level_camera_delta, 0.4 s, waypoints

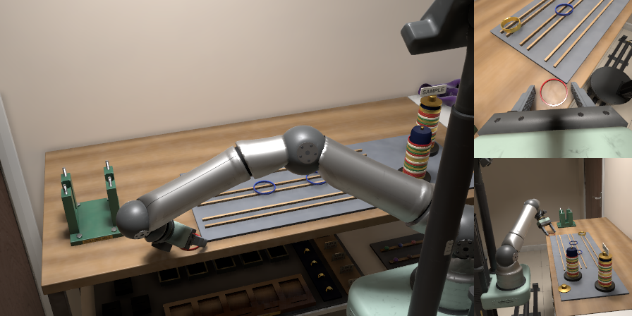R -132 835 980, 38 71 60, 84 0 -54, 72. Camera 856, -1 53 85, 100 2 0

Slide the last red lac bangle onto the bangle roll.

R500506500500500500500
